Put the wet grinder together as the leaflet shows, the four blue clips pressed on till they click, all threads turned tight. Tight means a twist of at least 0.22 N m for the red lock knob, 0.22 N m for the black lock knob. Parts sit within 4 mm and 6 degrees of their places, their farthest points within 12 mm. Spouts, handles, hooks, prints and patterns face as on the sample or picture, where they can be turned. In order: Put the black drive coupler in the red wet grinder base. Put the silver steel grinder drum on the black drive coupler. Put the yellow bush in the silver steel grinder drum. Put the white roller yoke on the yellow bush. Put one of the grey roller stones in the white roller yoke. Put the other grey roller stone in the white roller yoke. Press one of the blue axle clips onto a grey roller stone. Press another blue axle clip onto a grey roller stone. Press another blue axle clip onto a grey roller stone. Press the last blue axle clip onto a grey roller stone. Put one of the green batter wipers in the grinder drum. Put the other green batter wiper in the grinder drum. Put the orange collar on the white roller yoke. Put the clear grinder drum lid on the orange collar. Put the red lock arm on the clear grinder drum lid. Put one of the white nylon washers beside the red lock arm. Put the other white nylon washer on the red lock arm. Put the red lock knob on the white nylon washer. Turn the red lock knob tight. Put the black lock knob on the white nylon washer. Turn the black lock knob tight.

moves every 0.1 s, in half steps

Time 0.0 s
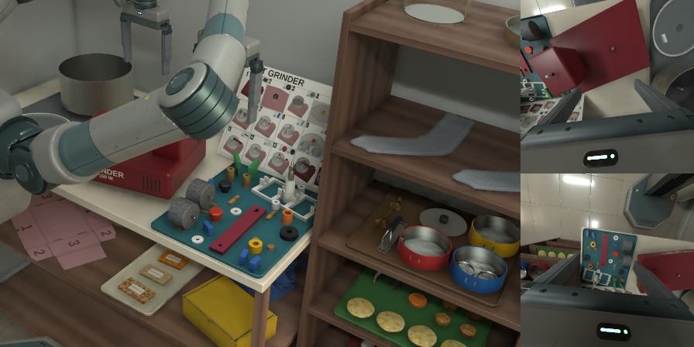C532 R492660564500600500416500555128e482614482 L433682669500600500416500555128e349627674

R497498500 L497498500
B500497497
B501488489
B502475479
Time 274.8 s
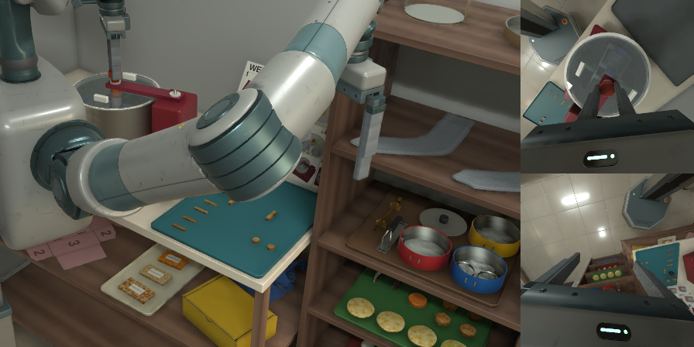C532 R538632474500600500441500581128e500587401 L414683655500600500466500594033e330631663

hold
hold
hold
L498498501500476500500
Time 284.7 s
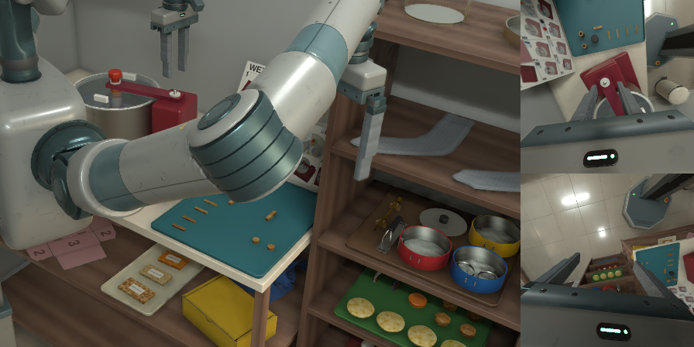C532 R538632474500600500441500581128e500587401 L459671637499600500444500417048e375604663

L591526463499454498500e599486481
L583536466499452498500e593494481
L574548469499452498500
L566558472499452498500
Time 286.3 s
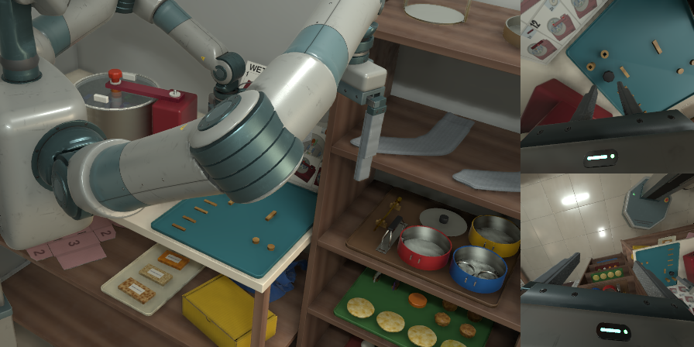C532 R538632474500600500441500581128e500587401 L491729624499600500547500412048e421622655

L514570493499470498500
L509548495499480498500
L504526499
hold
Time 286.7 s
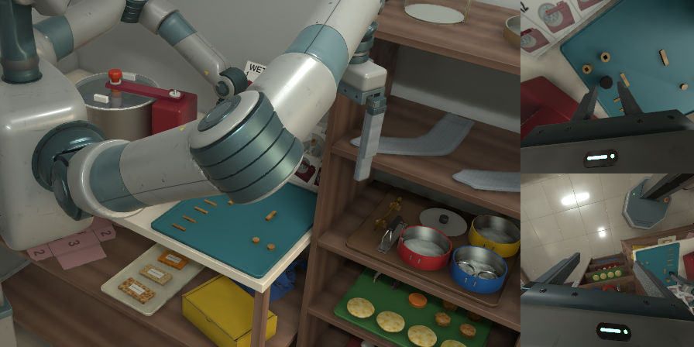C532 R538632474500600500441500581128e500587401 L493737623500600500557500418048e425628654

hold
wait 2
L496498499500498500500
L496510501
L495530504500496500500
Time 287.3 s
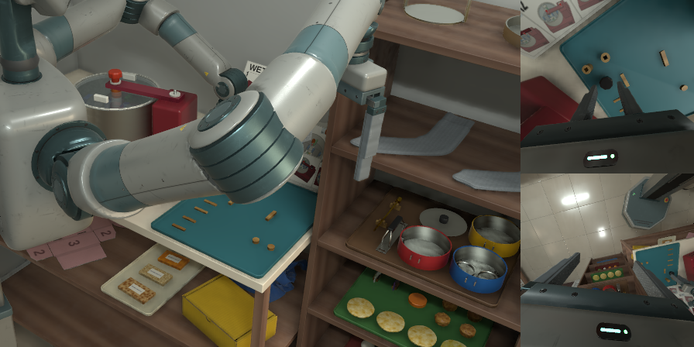C532 R538632474500600500441500581128e500587401 L493738623500600500557500418048e425628654

L495548504500496500500
L495556504
L496550501
L496538501
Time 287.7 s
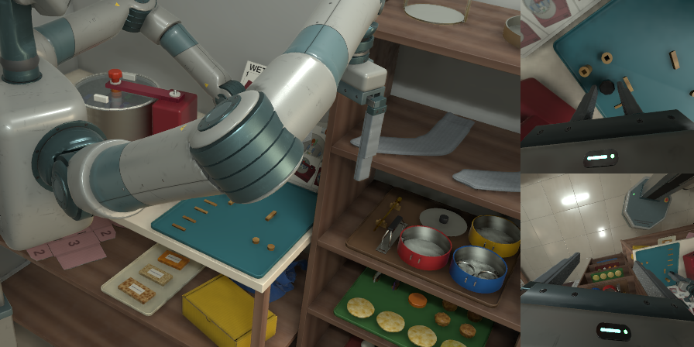C532 R538632474500600500441500581128e500587401 L493746624500600500559500419048e427634654

L498522501
hold
hold
hold
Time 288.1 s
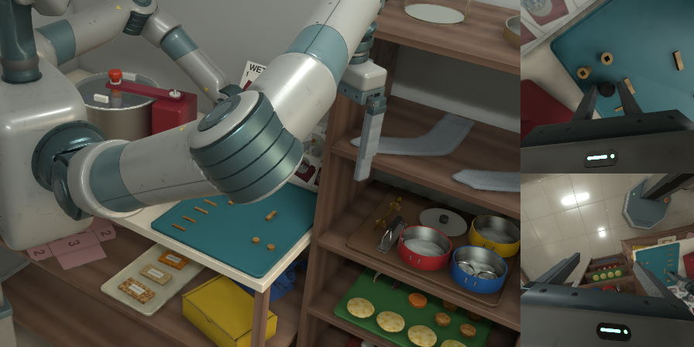C532 R538632474500600500441500581128e500587401 L493749624500600500559500419048e427636654

L496498501500498500472
hold
hold
hold
L497492499
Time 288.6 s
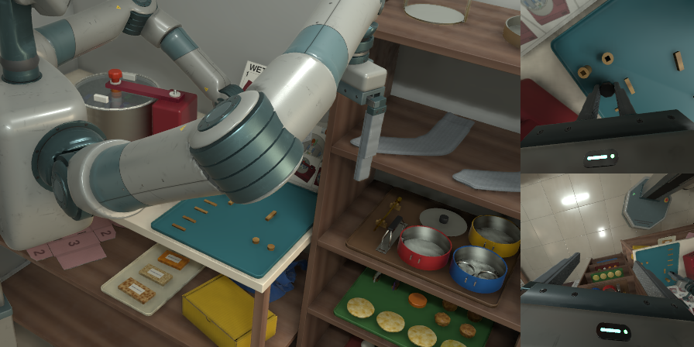C532 R538632474500600500441500581128e500587401 L493749624500600500559500420033e427636654

L497480499
L497454499e494470500
L498418501e485446501
L498412501
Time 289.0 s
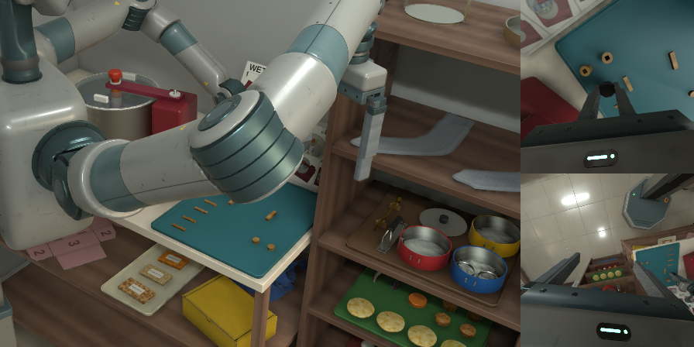C532 R538632474500600500441500581128e500587401 L493743624500600500560500420033e426632654

L498436501
L496470499500502500500
hold
L498498501
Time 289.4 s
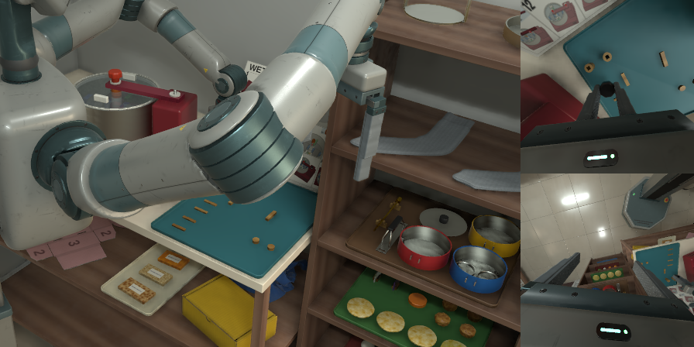C532 R538632474500600500441500581128e500587401 L493735624500600500559500419033e424627654

hold
hold
hold
L485456505500484500500
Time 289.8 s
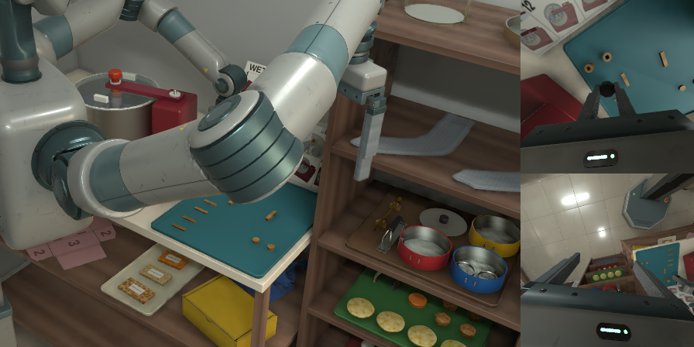C532 R538632474500600500441500581128e500587401 L493735624500600500559500419033e424627654

L470416511500470500500
L459378517500458500500
L453372517500454500500e437418508
L453370517500452500500
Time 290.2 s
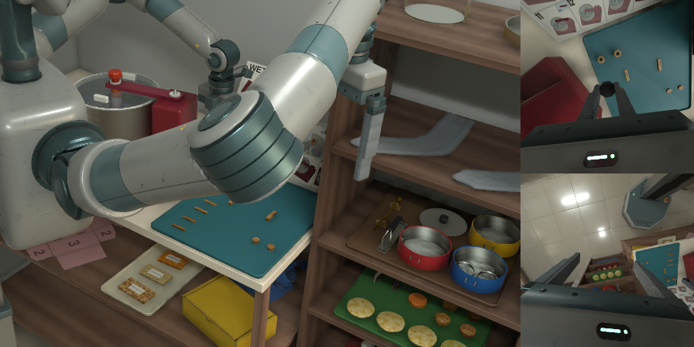C532 R538632474500600500441500581128e500587401 L487717626501600500576500435033e416616656

L455370516500452500500
L456370518499452503500
L456370518499454503500
L456374518499454503500
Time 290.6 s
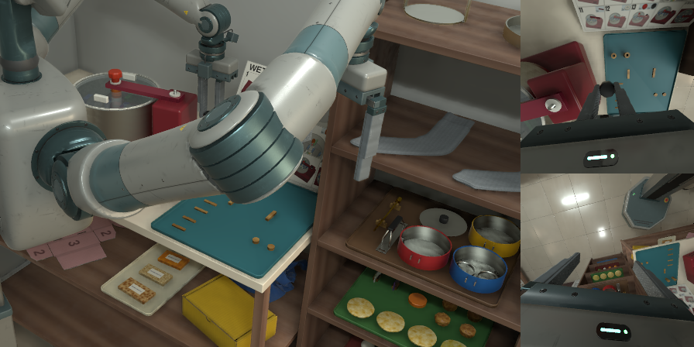C532 R538632474500600500441500581128e500587401 L480696629500600500591500458033e404604657

L457380516500454500500e440434488
L459390515500454500500
L461400514500454500500
L457404516500458500500
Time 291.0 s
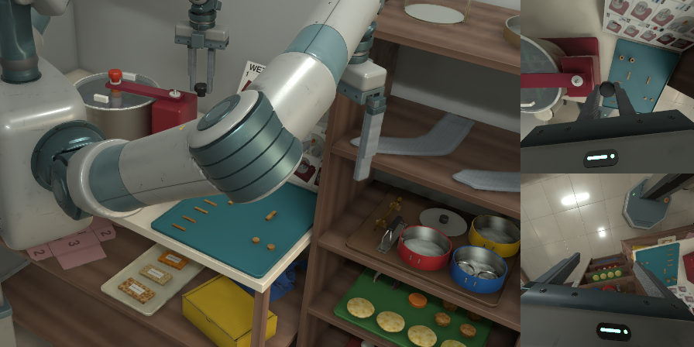C532 R538632474500600500441500581128e500587401 L474678632501600500599499483033e394593655

L450410520500464500500
L436432528501468502500
L425460529499470503500
L431482527498476501500
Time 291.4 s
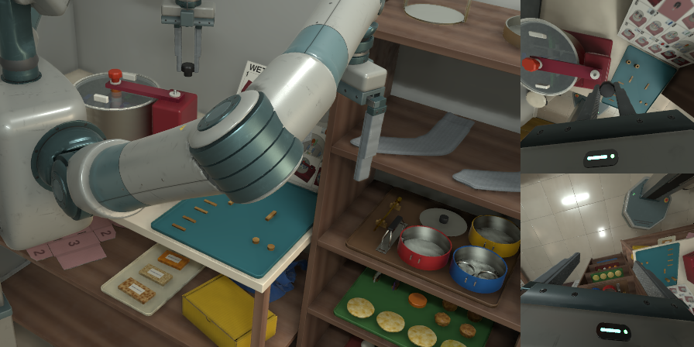C532 R538632474500600500441500581128e500587401 L464667636500600500600500502033e382589654

L446492522500482500500
L468498512500490500500
L485498505
hold
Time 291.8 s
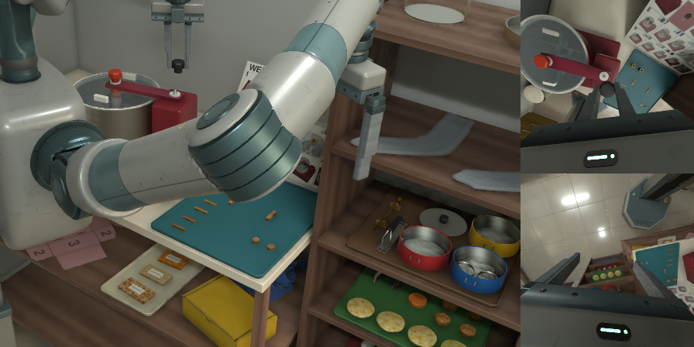C532 R538632474500600500441500581128e500587401 L458667638500600500600500509033e375590656

hold
hold
hold
hold
hold
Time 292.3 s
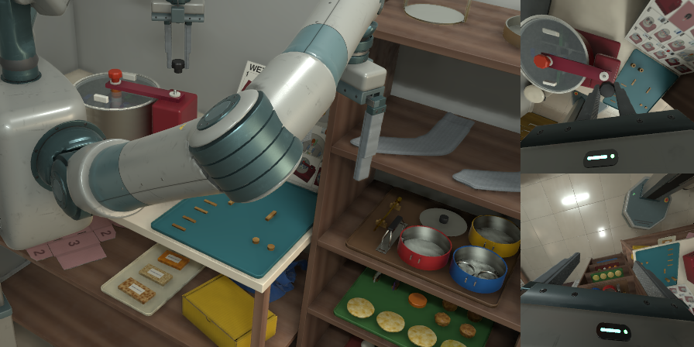C532 R538632474500600500441500581128e500587401 L458667638500600500600500508033e375590656

L496498501
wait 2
L488526509e499526515
L482552515e494546525
L482572515
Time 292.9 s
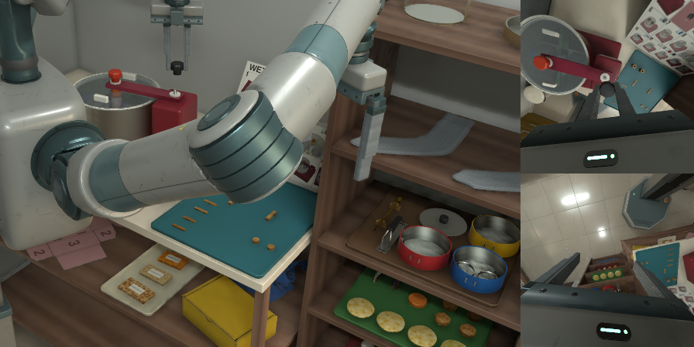C532 R538632474500600500441500581128e500587401 L457670639500600500600500508033e374593658

L487570511
L493556505
L496540499
L497524499
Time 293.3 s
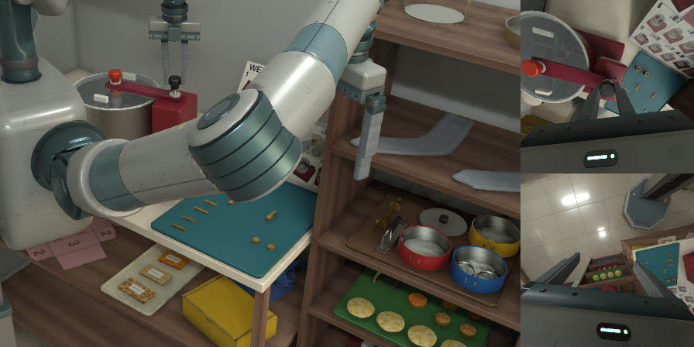C532 R538632474500600500441500581128e500587401 L456680641500600500600500508033e374599661

L497516499
hold
L496504501
hold
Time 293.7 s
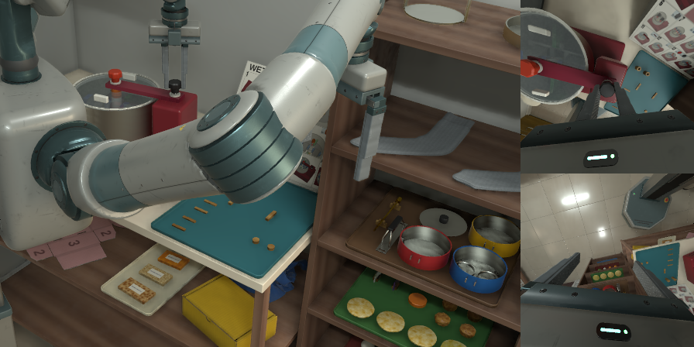C532 R538632474500600500441500581128e500587401 L456682641500600500600500508033e374600661

hold
L496502501500544500500
L496502501500588500500
L496502501500624500500e504524511
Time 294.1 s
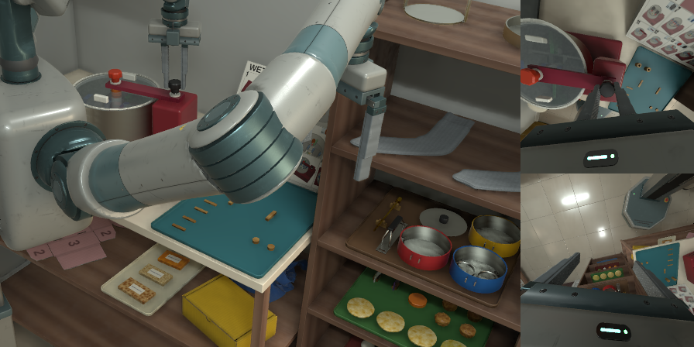C532 R538632474500600500441500581128e500587401 L456682641500600500599500490033e374601662

L496502501502636499500
L496502501502640499500
L496502501502642499500e504528511
L496502501502642499500
